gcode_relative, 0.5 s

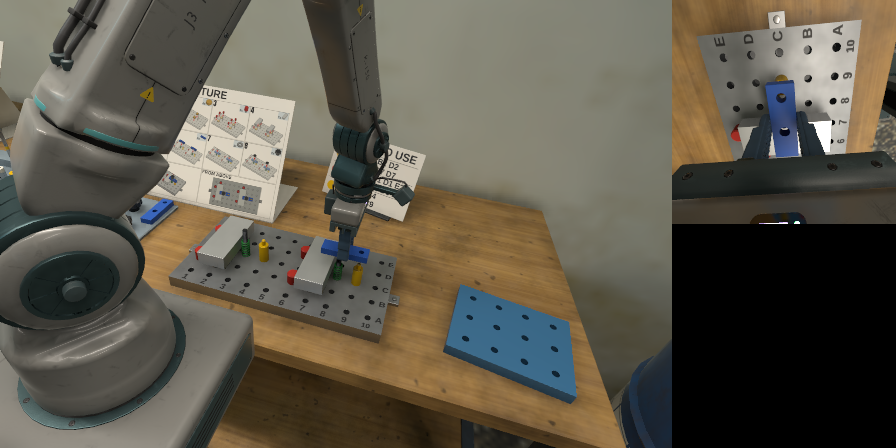R 411 -203 108, 1 0 -100, -100 1 -1, 28. Base. Camera -131 -283 552, 80 15 -58, 25 -96 9

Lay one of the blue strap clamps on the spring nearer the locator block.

G91 G1 X0.9 Y0.9 Z-25.7 A0.0 B0.0 C0.0 S16.3
